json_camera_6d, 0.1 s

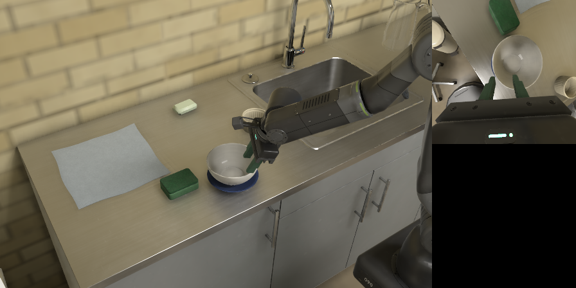R 90 47 1215, -30 59 75, -13 -80 58, 38. Camera 1833, -1 -77 -64
{"arm": {"position": [0.090, 0.047, 1.215], "rotation": [-0.945, -0.080, -0.318, -0.128, -0.804, 0.581], "gripper": 0.038}}

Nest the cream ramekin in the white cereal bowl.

{"arm": {"position": [0.102, 0.013, 1.250], "rotation": [-0.955, -0.168, -0.246, -0.022, -0.783, 0.621], "gripper": 0.078}}
